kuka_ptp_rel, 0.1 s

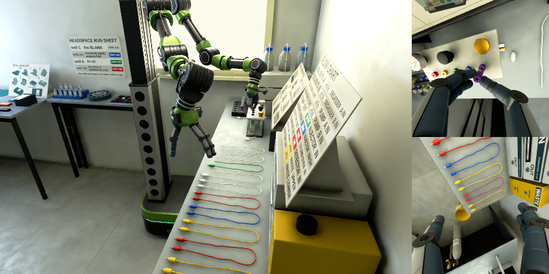R joints 65 57 40 -25 -108 -46, 342 -879 322, 17 -27 -95, 91 -33 26, 126, tips 0 -75 146, 12 74 147, -12 74 147. L joints -33 35 59 28 -92 101, 552 -117 179, 3 22 -98, -41 -89 -21, 7, tips 0 7 142, 12 -15 146, -12 -20 147. Torso joints 825. Base. Camera 499 -1583 757, -13 87 -47, 99 13 -3

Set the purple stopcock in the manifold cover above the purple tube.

L: PTP_REL {A1 0.01, A2 -0.12, A3 -0.10, A4 0.00, A5 0.20, A6 -0.11}
L: GRIP(0.0)
